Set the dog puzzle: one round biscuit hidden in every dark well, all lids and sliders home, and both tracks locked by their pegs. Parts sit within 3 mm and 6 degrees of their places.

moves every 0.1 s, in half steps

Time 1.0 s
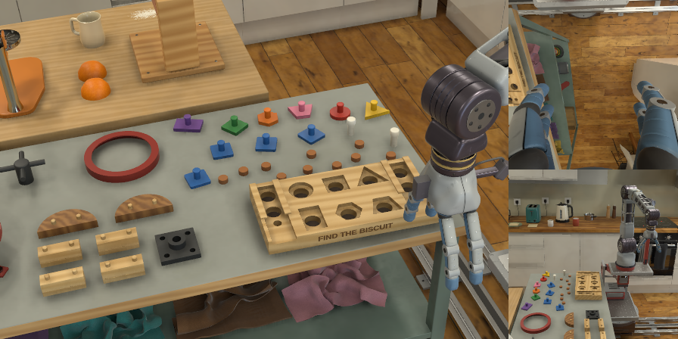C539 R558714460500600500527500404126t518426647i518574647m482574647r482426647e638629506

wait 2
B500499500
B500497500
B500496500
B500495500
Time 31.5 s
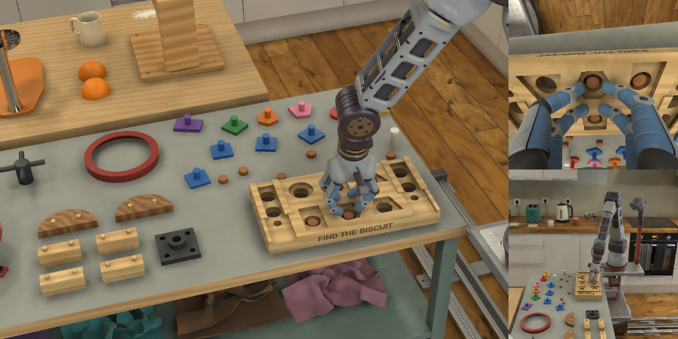C539 R533774554496599517402500479024t518480646i518520647m482515645r482485645e590635530

R500492500t500496501i500503500m500505501r500495501
R499484501t500491501i500507500m500509501r500490501
R490478510500504500500t500492500i500507500m500510501r500490501
R482478522500510500500t500496500r500492501
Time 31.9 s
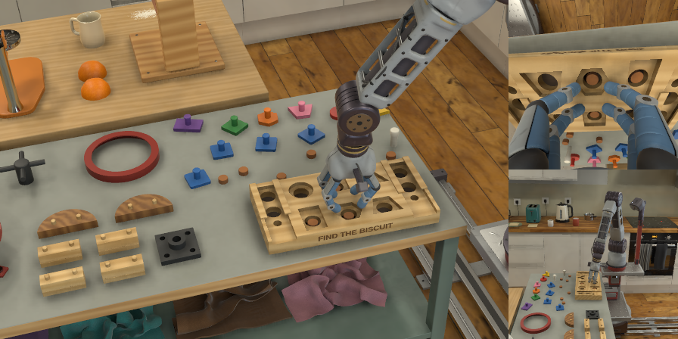C539 R532771555497599517402500480036t518473647i518525647m482523646r482477646e592635530

R467486541500516500500
R455494557500522500500
R443502570500526500500m500502501
R438500576500530500500
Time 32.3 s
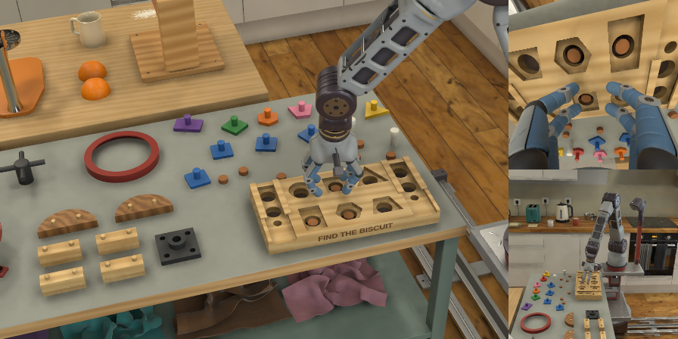C539 R524769565499599517400500494039t518472647i518527647m482527646r482473647e586638534

R435500579500530500500m500501500
R436500577501530501500
R438500576501530501500
R440502573501530501500
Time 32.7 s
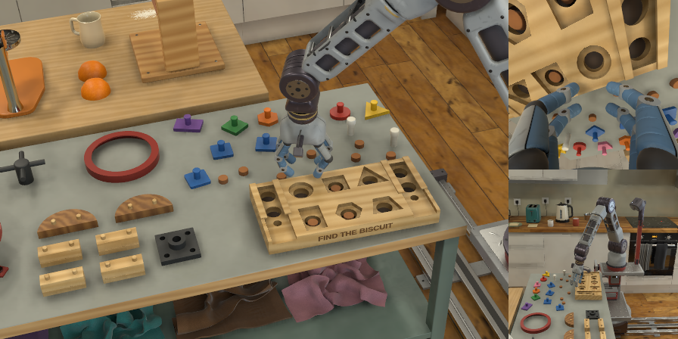C539 R511769581503599517401500516039t518472647i518527647m482527646r482473647e575645543

R448508564500526500500
R459518550501520499500
R474530531
R486536515501504501500
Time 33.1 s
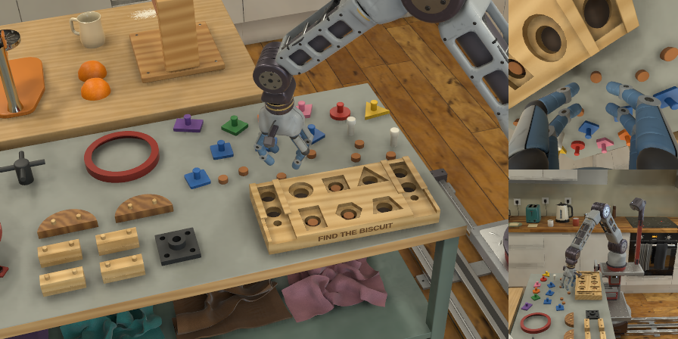C539 R502772591506599516404501530039t518472647i518527647m482527646r482473647e566652550

R496530504
R499520501
hold
hold
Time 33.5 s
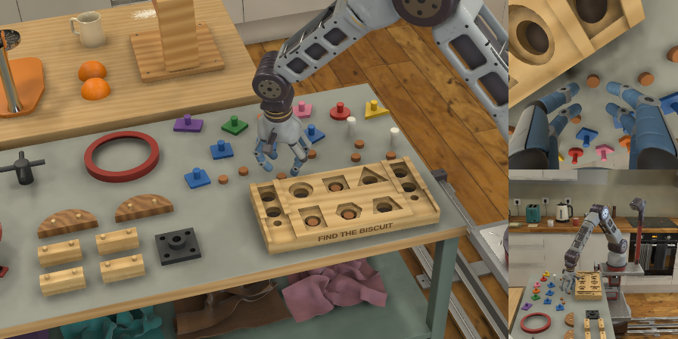C539 R502778592505598516405500530039t518472647i518527647m482527646r482473647e564654551

hold
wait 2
R501512499t500504500i500496500m500497500r500504500
R501522499t500508500i500492500m500493500r500507500
R500524500t500510500i500490500m500490500r500510500
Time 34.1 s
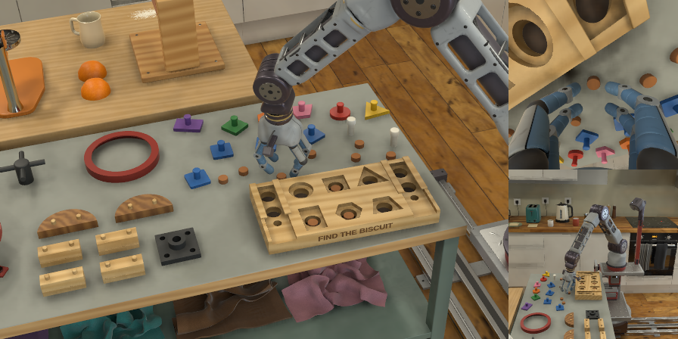C539 R502780592505599516405500530032t518476647i518524647m482525646r482476647e563655551

R500516500t500511500i500489500m500489500r500511500
R500510500t500506500i500494500m500495500r500505500
Rt500501500i500499500m500495500r500505500
Rt500504499i500495498m500498499r500503499
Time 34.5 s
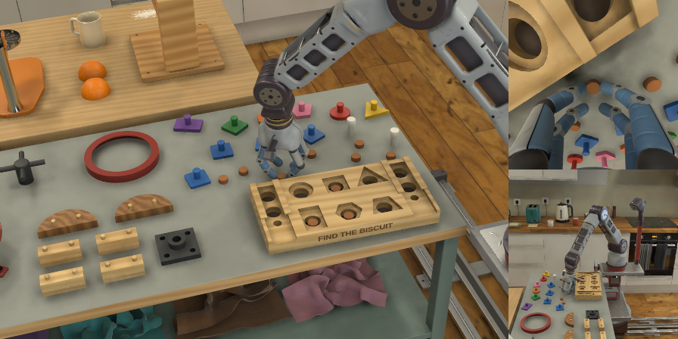C539 R502782592505599516405500530018t518483647i518518647m482515647r482485647e562656552

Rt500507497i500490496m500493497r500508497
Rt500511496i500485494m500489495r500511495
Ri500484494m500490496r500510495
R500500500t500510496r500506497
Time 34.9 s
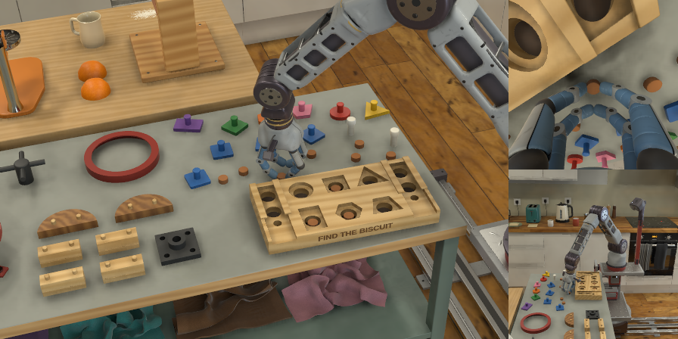C539 R502782592505599516405500530016t518485647i518516647m482507643r482494643e562656552

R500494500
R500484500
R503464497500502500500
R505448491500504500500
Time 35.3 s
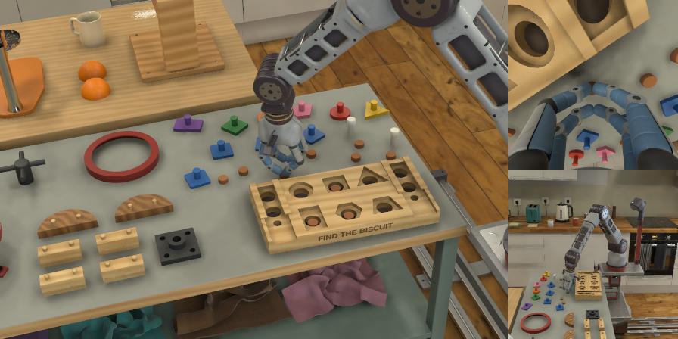C539 R502777592505599516405500531000t518492644i518506643m482507643r482494643e564654551

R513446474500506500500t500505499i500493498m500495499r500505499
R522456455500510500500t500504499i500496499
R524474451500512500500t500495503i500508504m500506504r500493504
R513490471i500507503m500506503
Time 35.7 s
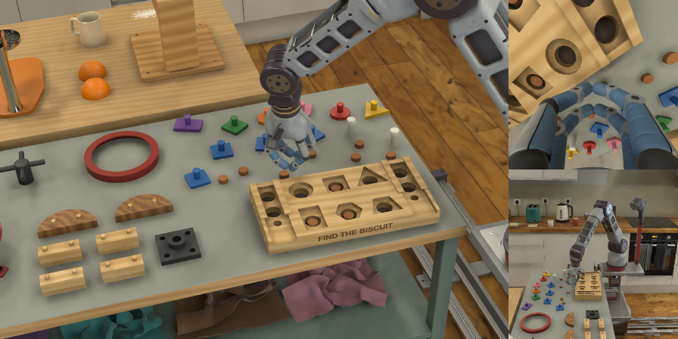C539 R506769584506598516407499537002t518491646i518508645m482509645r482492645e570648545

Rr500494502
hold
R500498500t500498500i500503500m500502500r500498500
R500490500t500495499i500506500m500505500r500495500
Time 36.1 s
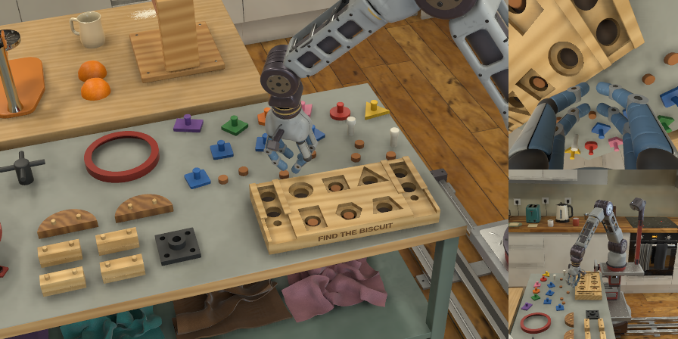C539 R506769583506598516407500538010t518487647i518513646m482513646r482487646e570648545

R499486504500502500500t500492499i500509500m500508500r500492500
R496490519500506500500t500490500i500511500m500511500r500489500
R494500533500508500500t500490500i500511500m500511500r500489500
R490516546500512500500
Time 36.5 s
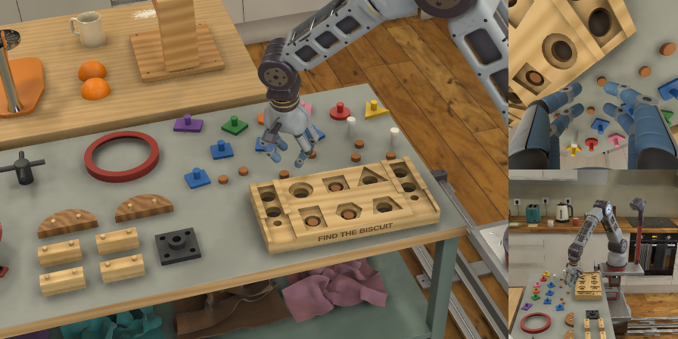C539 R505768588507599516409500541034t518475646i518525646m482525646r482475646e570648546

R490532546500512500500t500496500
R493542534500510500500
R496542519
R497532506
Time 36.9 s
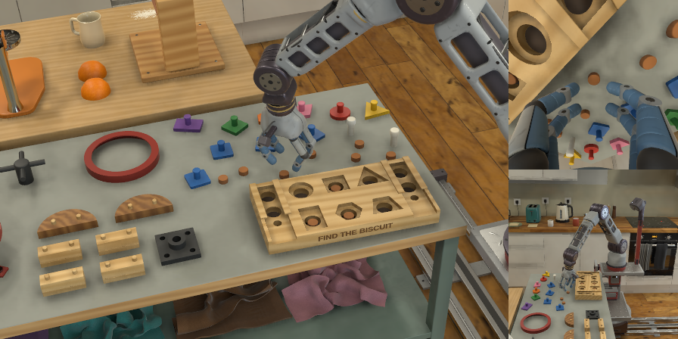C539 R504776594508599515412500547039t518473646i518528646m482527646r482473646e565653551

R499518501
hold
hold
hold
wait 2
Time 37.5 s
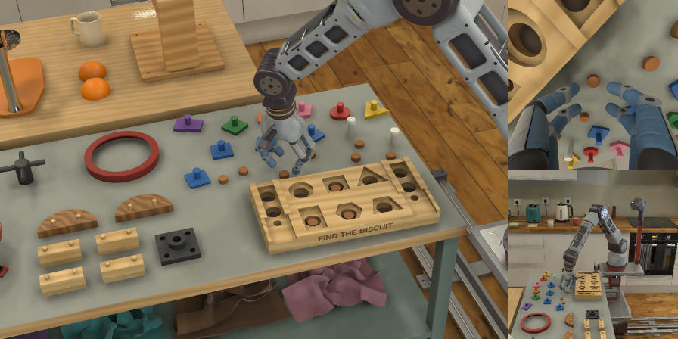C539 R504777594508599515411500547039t518473646i518528646m482527646r482473646e564654552

R500512500t500502500i500498500m500498500r500502500
R501522501t500505500i500495500m500495500r500506500
R501524501t500509500i500491500m500491500r500509500
R500518500t500510500i500489500m500489500r500511500
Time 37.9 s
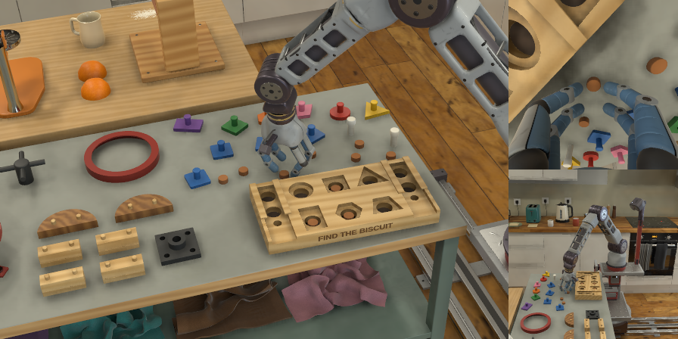C539 R504780594508599515411500546030t518478646i518523646m482523646r482478647e563656553

Rm500492500r500507500
Rt500503499i500495498m500495498r500506498
Rt500506497i500491496m500491496r500510496
Rt500509496i500488495m500489495r500512495
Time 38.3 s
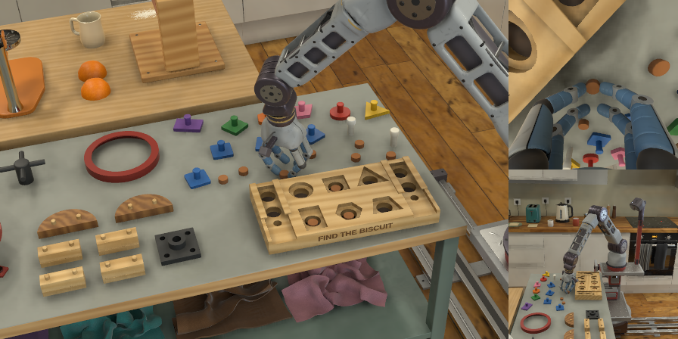C539 R504782594508599515411500547017t518484646i518516645m482511644r482489644e562656553

Rm500491497r500509497
hold
hold
R500494500
R501484499
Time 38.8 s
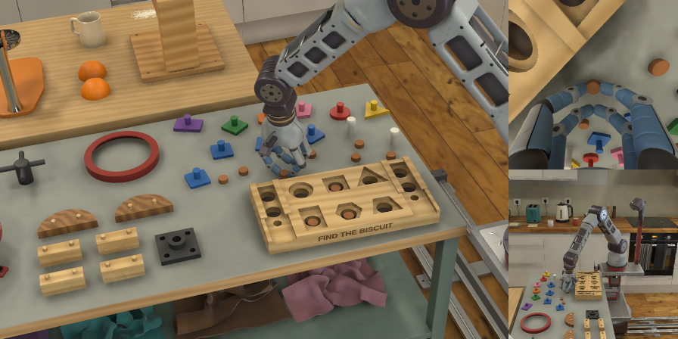C539 R504781594508599515411500547016t518484645i518516645m482507643r482494643e563656553

R503466494500502500500
R507450484500504500500
R514446464500508500500
R521454446500512500500
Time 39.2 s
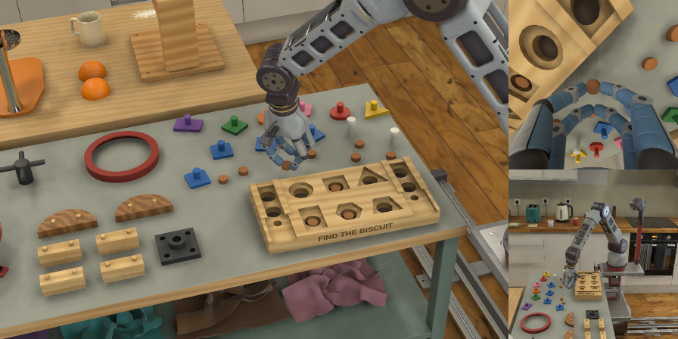C539 R506772589508599515413500550016t518484645i518516645m482507643r482494643e567651549

R527472430499516499500
R530488421499518499500
R527500430499516499500
R522504444500512500500
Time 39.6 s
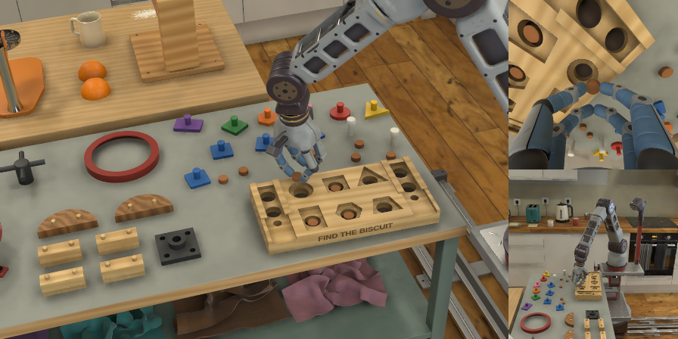C539 R512769575510599514420500559016t518484645i518516645m482507643r482494643e572646542

R513508466
R506508481500504500500
R503506494
hold
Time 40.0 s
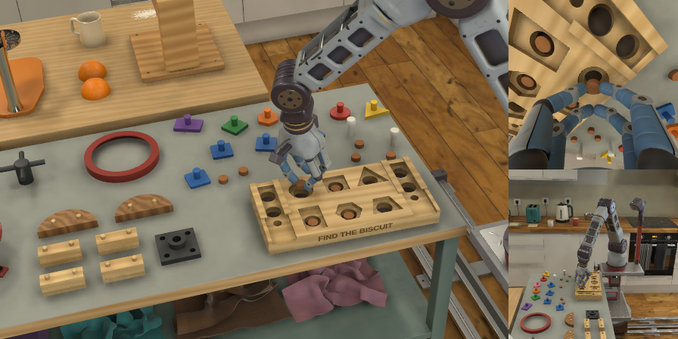C539 R513771571510598514421500562016t518484645i518516645m482507643r482494643e573645539

R500502500
hold
hold
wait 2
R497506500
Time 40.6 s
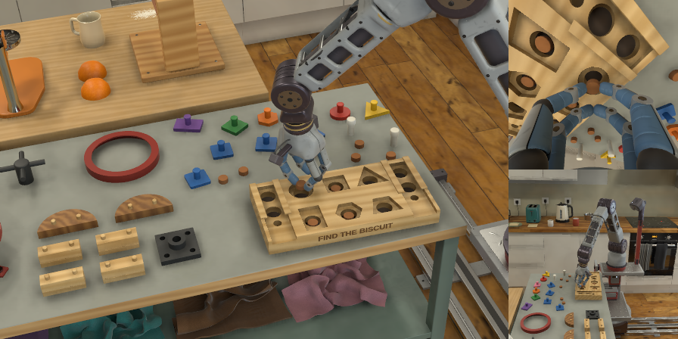C539 R513771571510599514421500562016t518484645i518516645m482507643r482494643e573645540

R497514500
R499516501
R501510501
R500506500
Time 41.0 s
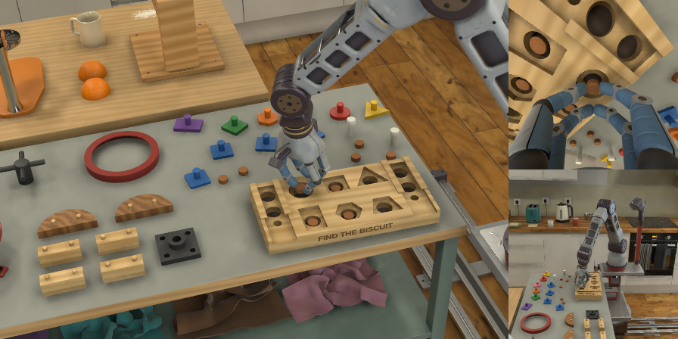C539 R513773571510599514421500562016t518484645i518516645m482507643r482494643e571646540

hold
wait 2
Rt500504499i500494499m500499500r500501500
Rt500501500i500499500m500499500r500501500
Rt500499500i500501500m500501500r500499500
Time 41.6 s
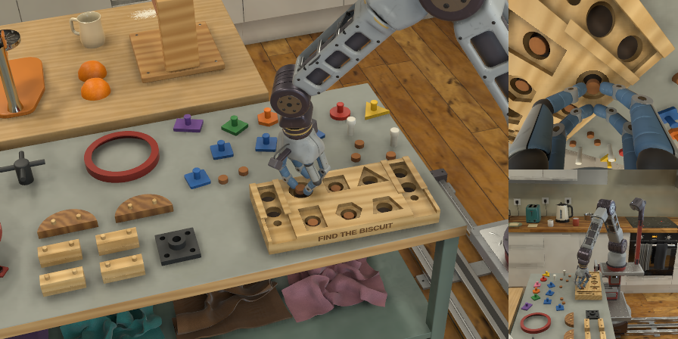C539 R513774571510599514421500562017t518484646i518517646m482507643r482493643e571646540

hold
Rt500499500i500501500m500501500r500499500
Rt500499500m500502500r500498500
Rt500498500i500502500
hold
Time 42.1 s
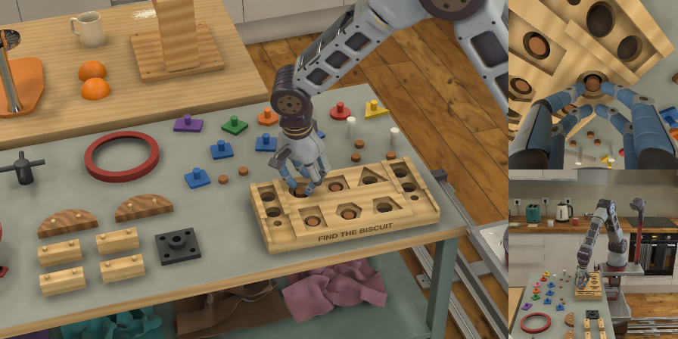C539 R513774571510599514421500562022t518481646i518519646m482509643r482491643e571646540

Ri500501500m500505501r500495501
Rm500508502r500492502
Rm500508503r500491503
Rt500499500m500506502r500493502
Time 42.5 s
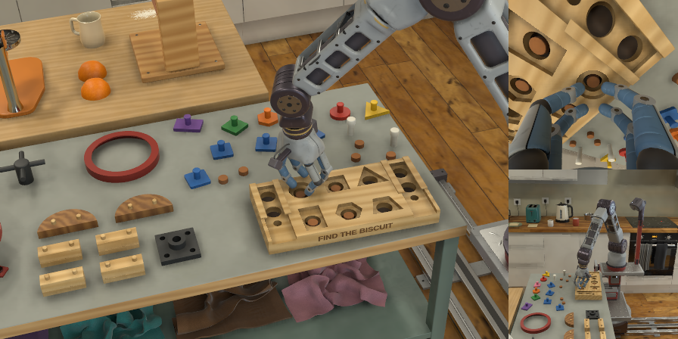C539 R513774571510599514421500562023t518481646i518520646m482517645r482483646e571646540

Rt500499501m500504502
Ri500501501
Rr500499501
R500494500t500495500i500504501m500505500r500495501
R499488501t500492500i500509500m500508500r500492500
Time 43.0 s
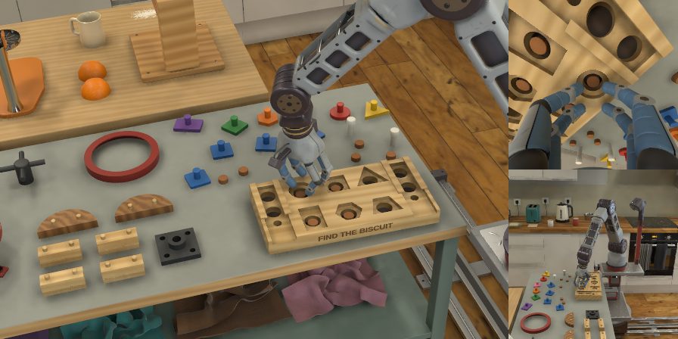C539 R513773571510599514421500562026t518479647i518521647m482521647r482479647e571646540

R495478506500502500500i500508500r500493500
R485472513500504500500t500497500i500504500
R470476527500510500500
R453488541500516500500
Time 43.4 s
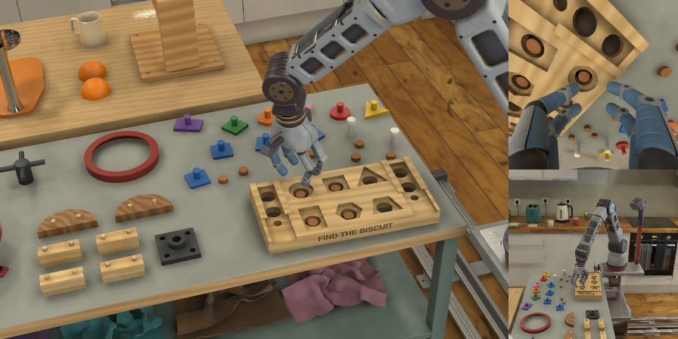C539 R508768575511599513424500565039t518473647i518528647m482528647r482473647e572646541

R438498555499522499500
R427500563500524500500
R424500566500526500500
R426500565500526500500
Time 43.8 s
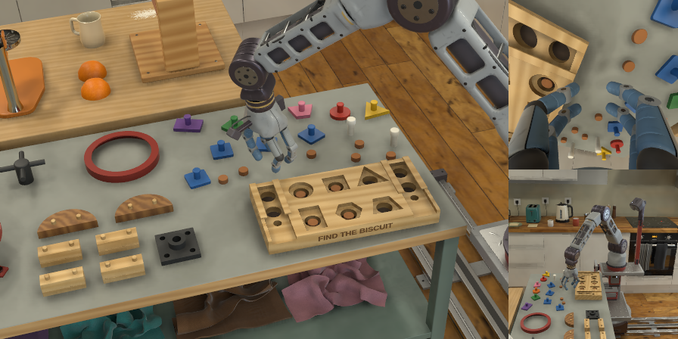C539 R494768587514599510437501577039t518473647i518528647m482528647r482473647e562655548

R431506559500522500500
R444518549501518501500
R460530534501512501500
R477540519501508501500
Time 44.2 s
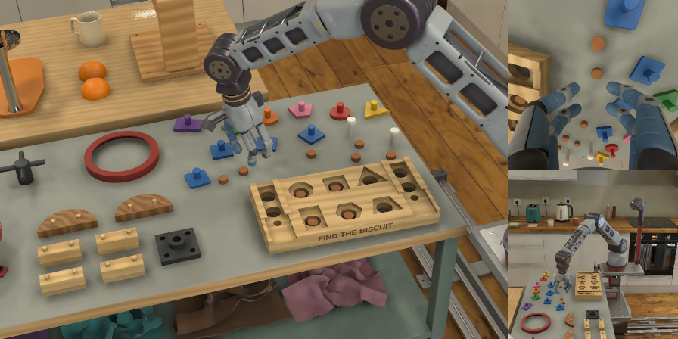C539 R484772596515598509446501584039t518473647i518528647m482528647r482473647e552667555

R489538509
R497528503
R500514500
hold
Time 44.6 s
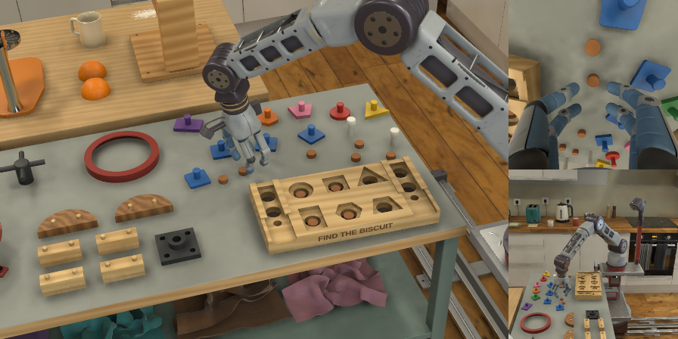C539 R483777597515598509447500585039t518473647i518528647m482528647r482473647e550670556

hold
R500500500
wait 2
R500512500t500504500i500496500m500496500r500504500
R499524499t500507500i500493500m500492500r500507500
R500526497t500510500i500490500m500490500r500510500
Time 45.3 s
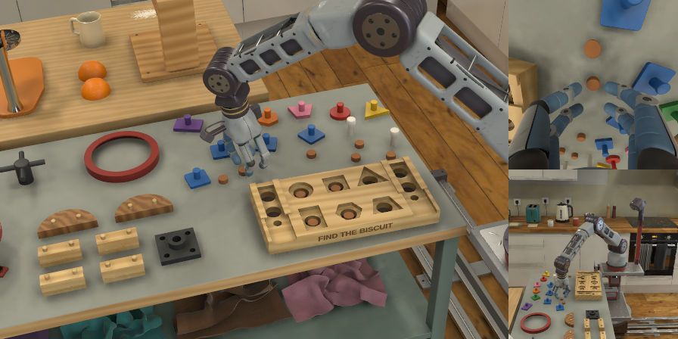C539 R483780597515599509447500585029t518478647i518523647m482523647r482477647e549671557

R501520499t500510500i500489500m500489500r500511500
R500510500t500503499i500496499m500496499r500504499
Rt500506498i500491497m500490497r500509497
Rt500509496i500487495m500488495r500512495
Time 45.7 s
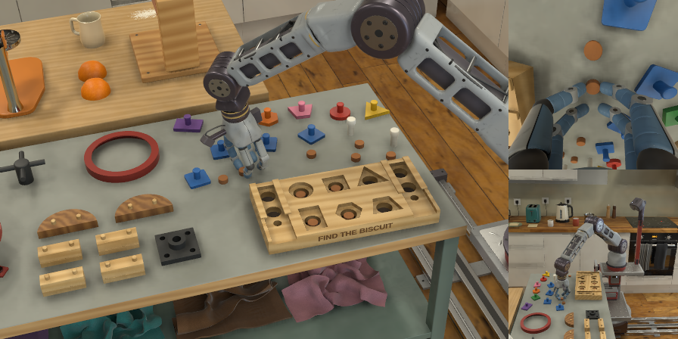C539 R483782597514599509447500585017t518484646i518517646m482512645r482487645e548672557

Rm500489496
Rt500509497i500487495m500493497
Rt500509497
hold
R500492500
R503482497
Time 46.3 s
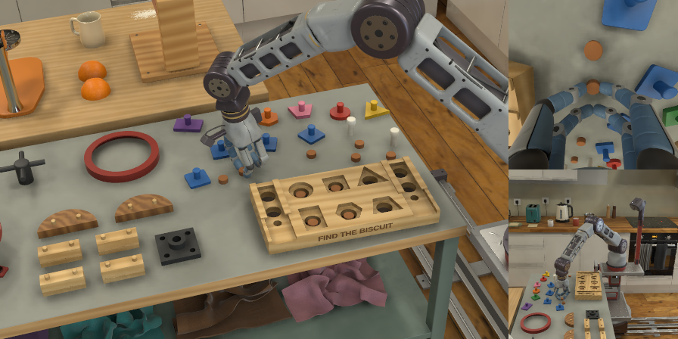C539 R483782597515599509447500585016t518484646i518516646m482506643r482493643e549672557

R508460486500504500500
R515444470500510500500
R524442445500518500500
R534454425499526499500
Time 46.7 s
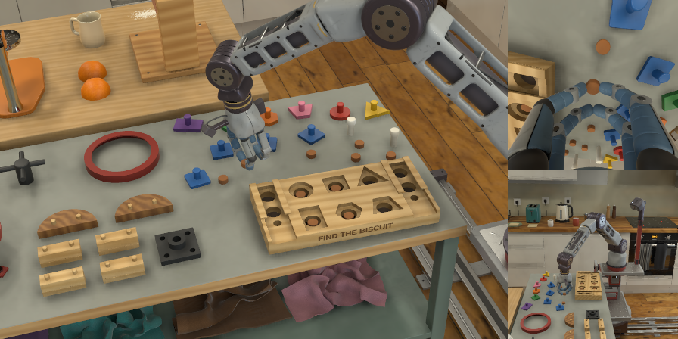C539 R486772591515599509453499588016t518485646i518516646m482506643r482493643e553665553

R542472411499530499500
R543488407499532499500
R538500415500528500500
R530506432499522499500
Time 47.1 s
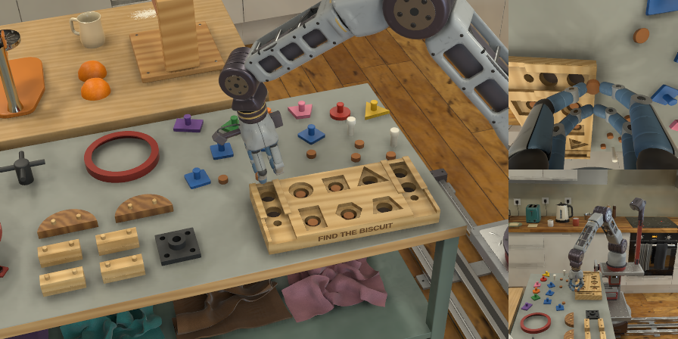C539 R494769573516599505472500596016t518485646i518516646m482506643r482493643e560655544

R520510458499514499500
R509514478499508499500
R503512491500504500500
R500508497
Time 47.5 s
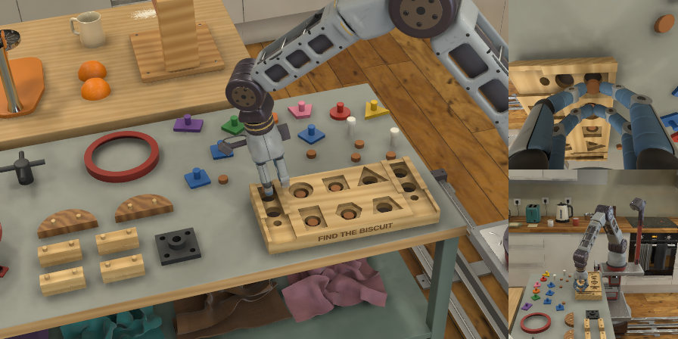C539 R497771567517598504479500598016t518485646i518516646m482506643r482493643e560654542

hold
hold
hold
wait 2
R500506500
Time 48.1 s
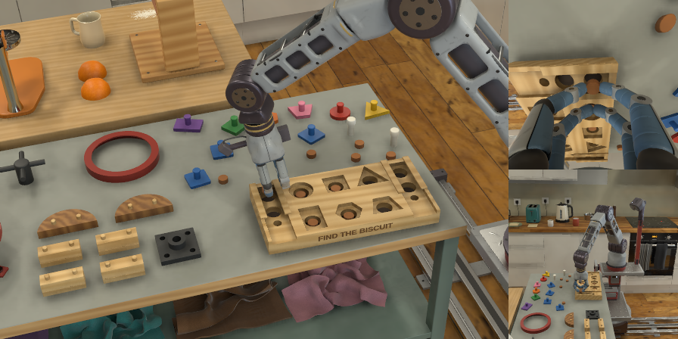C539 R497771567517598504479500598016t518485646i518516646m482506643r482493643e560654542

R501512501
R501512501
R500506500
hold
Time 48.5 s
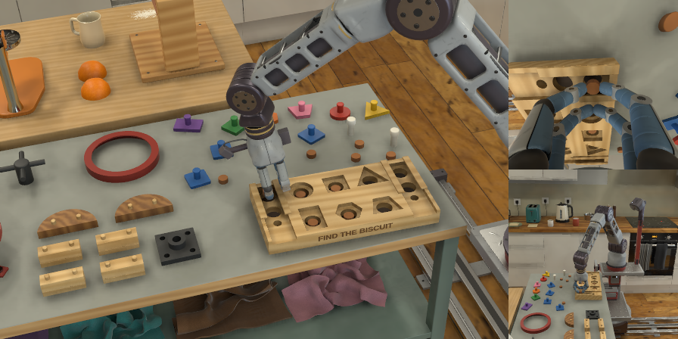C539 R497773567517598504479500598016t518485646i518516646m482506643r482493643e559655542

R500502500
hold
hold
Rt500507497i500490497m500498499
Rt500502499i500497499m500499500r500501500
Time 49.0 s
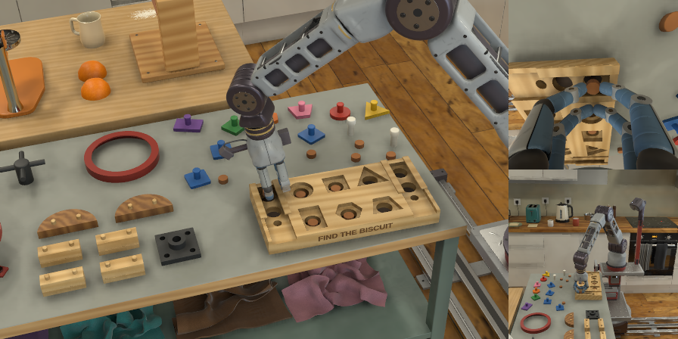C539 R497773567517598504479500598016t518484646i518516646m482506643r482493643e559655542

Rt500499500i500501500m500501500r500499500
hold
Rt500499500m500501500r500499500
Rt500499500i500501500m500501500r500499500
Rt500497500i500503500m500503500r500497500
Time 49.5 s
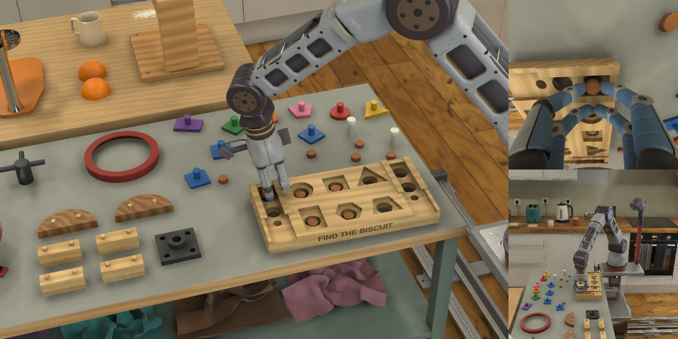C539 R497773567517598504479500598020t518482646i518518646m482508643r482492643e559655542

hold
Rm500506501r500494501
Ri500499500m500508502r500493502
Ri500499500m500508503r500492503
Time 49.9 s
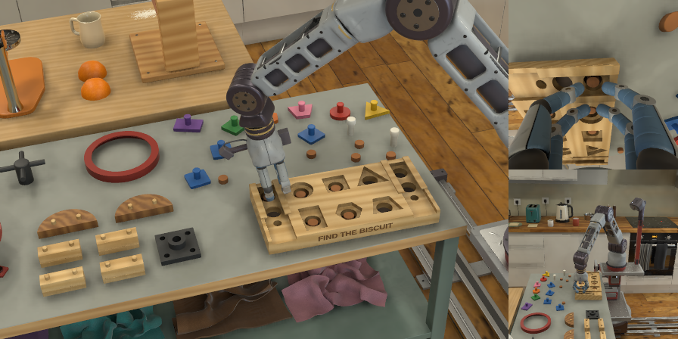C539 R497773567517598504479500598025t518480646i518521646m482513644r482486644e559655542

Rm500506502
Ri500501500r500496501
Rm500502501r500498501
hold
R500498500t500498500i500502500m500503500r500497500
